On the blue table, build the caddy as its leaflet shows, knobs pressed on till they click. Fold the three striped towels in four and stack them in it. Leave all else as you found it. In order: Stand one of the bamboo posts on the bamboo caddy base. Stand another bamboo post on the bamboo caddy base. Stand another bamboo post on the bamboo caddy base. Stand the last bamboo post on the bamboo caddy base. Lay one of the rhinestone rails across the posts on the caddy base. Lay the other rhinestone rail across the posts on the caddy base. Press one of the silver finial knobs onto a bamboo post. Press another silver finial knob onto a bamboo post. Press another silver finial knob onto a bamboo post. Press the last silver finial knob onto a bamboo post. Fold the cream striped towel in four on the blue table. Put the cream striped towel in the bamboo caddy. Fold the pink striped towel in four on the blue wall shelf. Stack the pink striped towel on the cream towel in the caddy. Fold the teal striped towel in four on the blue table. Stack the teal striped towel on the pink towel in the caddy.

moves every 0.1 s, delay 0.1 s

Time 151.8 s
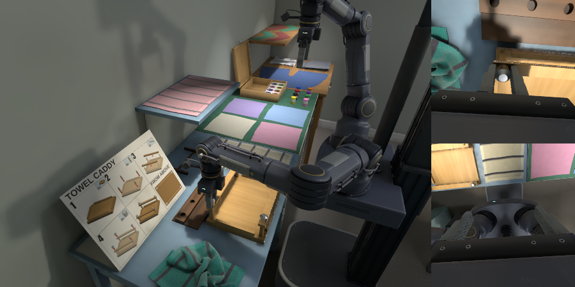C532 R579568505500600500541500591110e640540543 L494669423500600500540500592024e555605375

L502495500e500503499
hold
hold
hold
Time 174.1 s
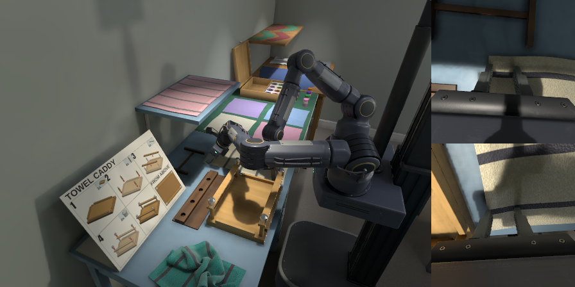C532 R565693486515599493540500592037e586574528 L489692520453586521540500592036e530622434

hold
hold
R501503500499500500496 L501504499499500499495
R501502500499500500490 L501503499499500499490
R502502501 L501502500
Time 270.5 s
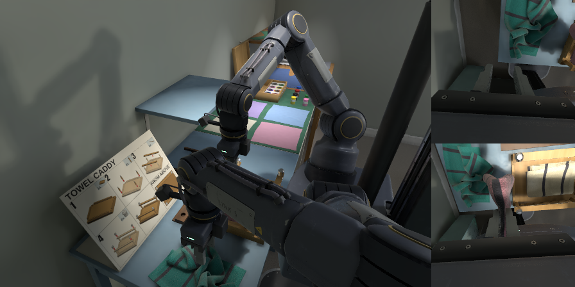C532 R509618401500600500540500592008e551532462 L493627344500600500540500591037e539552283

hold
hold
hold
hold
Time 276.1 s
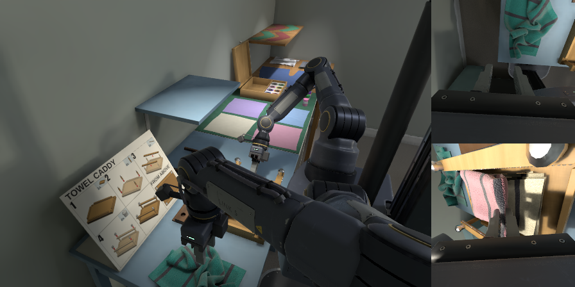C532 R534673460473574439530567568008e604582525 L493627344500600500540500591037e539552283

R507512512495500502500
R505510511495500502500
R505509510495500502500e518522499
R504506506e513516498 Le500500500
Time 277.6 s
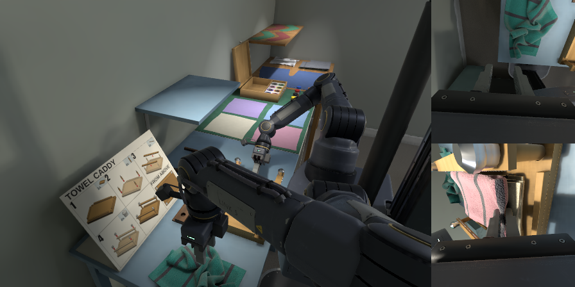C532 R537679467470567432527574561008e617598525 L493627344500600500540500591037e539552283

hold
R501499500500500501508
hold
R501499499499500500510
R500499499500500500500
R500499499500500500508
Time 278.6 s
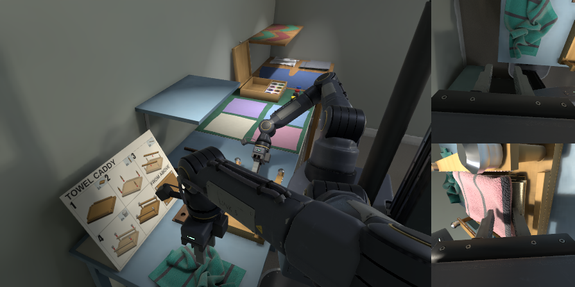C532 R537679467470567432527574561031e617597525 L493627344500600500540500591037e539552283

R506486510
R505483510
R504479507503500499500
R503476505507500497503
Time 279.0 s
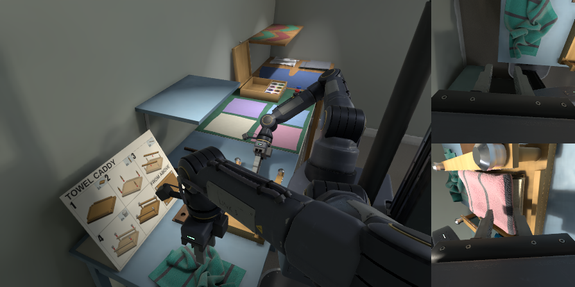C532 R538673471470567432527574561034e621592524 L493627344500600500540500591037e539552283

R502474504511500495500
R502473504514500494500e488448490
R503476503513500494500e487453487
R502482503510500496500
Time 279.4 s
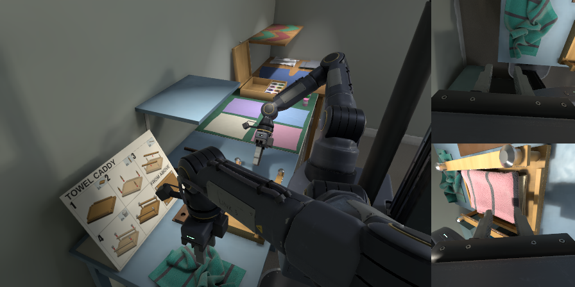C532 R539662473475578443531562572037e618573521 L493627344500600500540500591037e539552283

R501489502506500497500
hold
hold
hold
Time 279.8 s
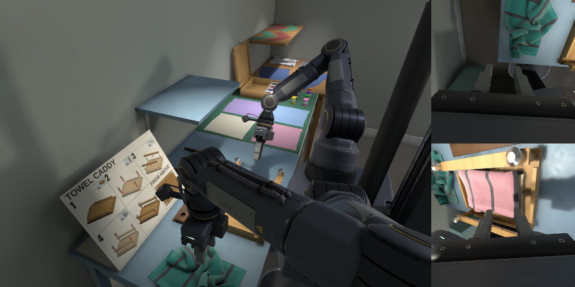C532 R540657474479585451534553578037e614563517 L493627344500600500540500591037e539552283

hold
R500496496501500500500 L499502502
R498493491502500498500 L497504505500500500496
R496489483503500496500 L495508509500500499500
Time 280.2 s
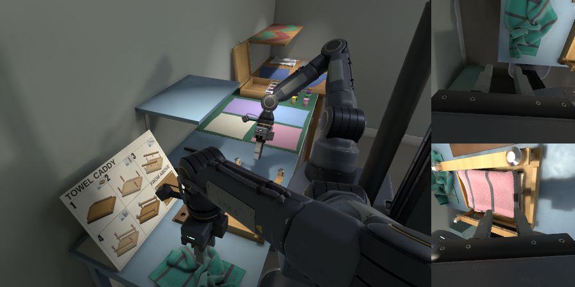C532 R540657473479585452534553578037e614562517 L493627344500600500540500591037e538552283

R494485477503500495500 L493511514499500498491
R492481471504500494500 L490515518
R490479466505499493500e465476486 L488517521499500498494
R489479462506499492500e461478485 L488519523
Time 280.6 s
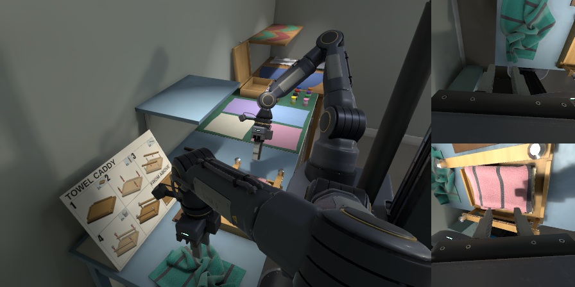C532 R537651464485589456538546580037e604553513 L489632350502600499540501591028e528551287

R489480460506499491500 L487519524499500498495
R489481458505499492500 L487520525499500498500e460521516
R489484458505499492500 L488520524499500498497e463523517
R491488460505499493500 L490519522499500498500e468521517
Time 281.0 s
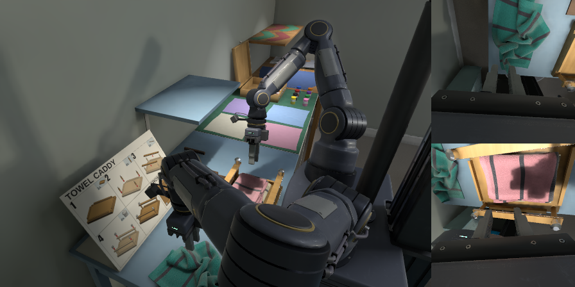C532 R532643448497593464542534584037e587544506 L483640360505600497540500592018e511558294

R491493462505499494500 L490517521499500498497e471519517
R491499463504499495500 L491516520499500498500
R491502461504499495500 L492517520499500498500
R492505462504498495500 L492517520499500497500
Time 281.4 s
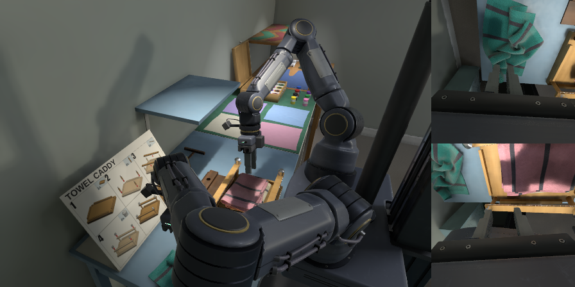C532 R528640431507596471543523587037e568543497 L478649369509599495540501592012e498566302

R492507459505498495500e453511471 L491517521499500497496
R491509459505499495500e454513468 L491517521499500497500
R492510458505499495500e457514464 L492517520499500497500
R492512458504498495500 L493518520499500497500
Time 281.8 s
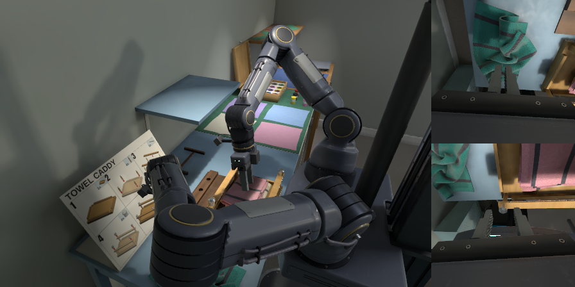C532 R524643414515597479543513589037e549547485 L474656378514599494540500592006e489574311

R493514460504498496500 L493518519499500497494
R493515461504499497500 L494517518499500498500
R493515464503499497500 L495516516499500498500e489518519
R493516466502499498500 L497516514e491518516
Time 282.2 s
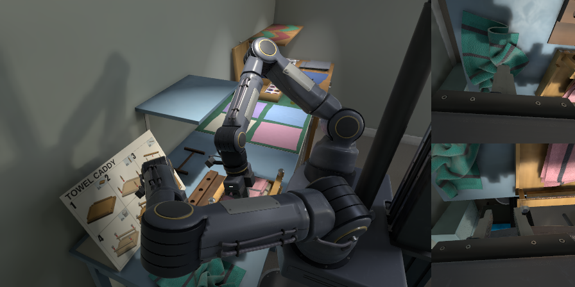C532 R520649396522597486541504591037e533553467 L470664386518598492540500592000e482581320

R493517471502499499500 L498515512499500499500e493515514
R494519474 L500514509e495513510
R494521477500500500500 L501514506
R494529479 L502515505
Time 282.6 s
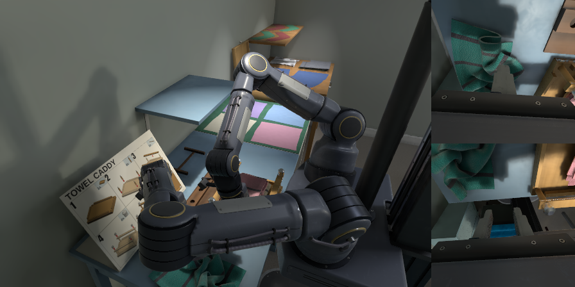C532 R517656383525596489540500592037e525560453 L469671391521597491540500592000e479588326

R494535481e486530479 L502515504
R494537483 L502514503
R495536485 L502512503
R497530489 L503509502
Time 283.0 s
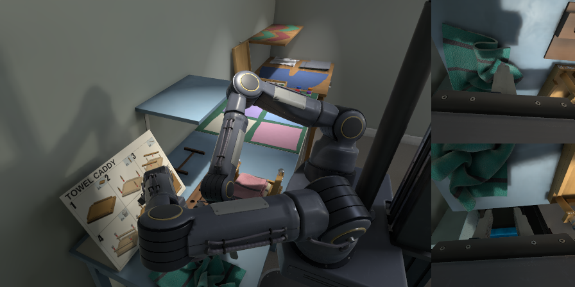C532 R514671374525596489540500592037e520572443 L469678392520597491540500592000e478592328

R499520493 L502506501
R500510497 L501503501
hold
R501499500 L501499501
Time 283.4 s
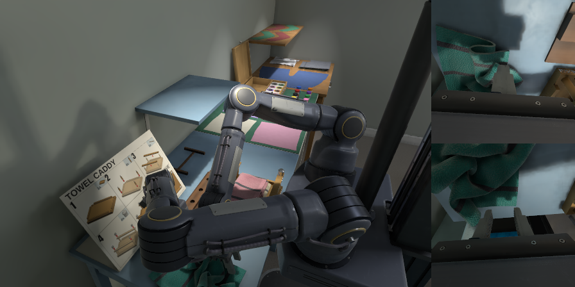C532 R513680371525596489540500592037e518579438 L470681393520597491540500592000e478594329

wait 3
L501499501
R501499501 L502499502
L502499502
hold
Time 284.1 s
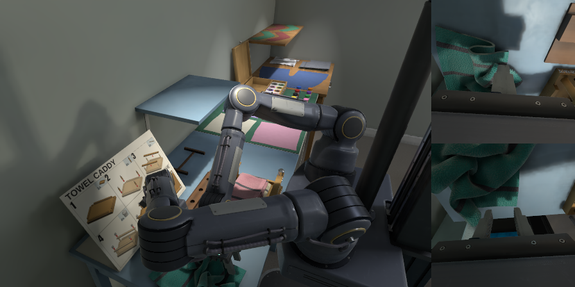C532 R513680370525596489540500592037e518579438 L470681393520597491540500592000e478594330

L501499501
hold
R502500501 L501500501
R502503501 L501502500
R501507500 L501506500
R501512500 L501510499
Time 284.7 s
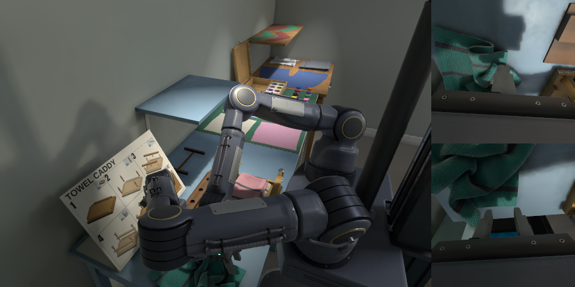C532 R513681371525596489540500592037e518579438 L470682394520597491540500592000e478594330

R501515500 L501513499e499513500
R502517500 L501515499e499513501
R501516500e499509498 L501515500e500511502
R502513500e498514501 L501512500
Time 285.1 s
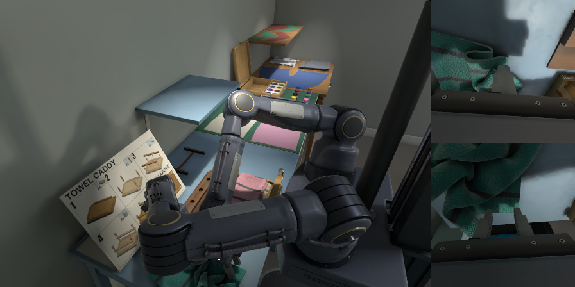C532 R513687370525596489540500592037e517583436 L470687393520597491540500592000e477598330

R501509500e498512500 L501509500
R501508501e499508499 L501507500500500500500
R501506500e500503499 L501505500
R501505500 L501505500
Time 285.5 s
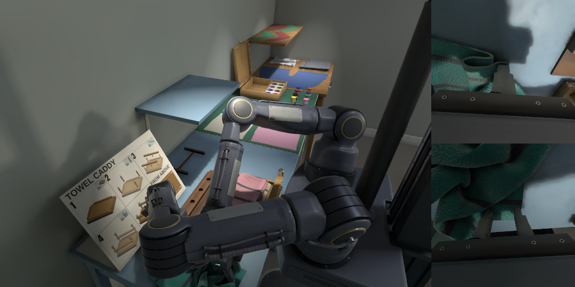C532 R513692370525596489540500592037e517587436 L469692393520597491540500592000e477601331

hold
L501501500
R501503501
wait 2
L501501502
L500501503
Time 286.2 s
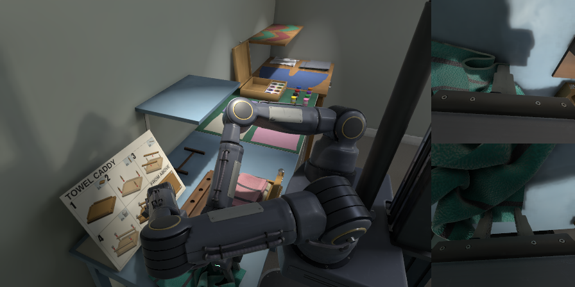C532 R513693370525596489540500592037e516588435 L469693393520597491540500592000e477602331

L498501506
L497501508
L495501509
L495501510
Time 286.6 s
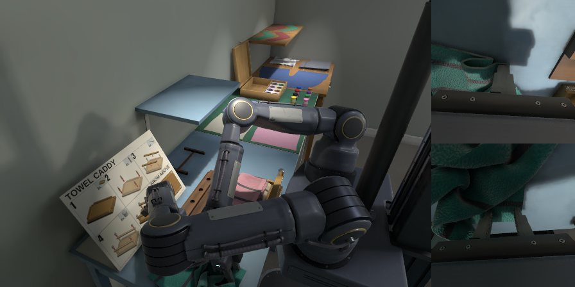C532 R513693370525596489540500592037e516588435 L468693395521597491540500592000e477602333

L494501511
L494501512
L494501512
L494501510
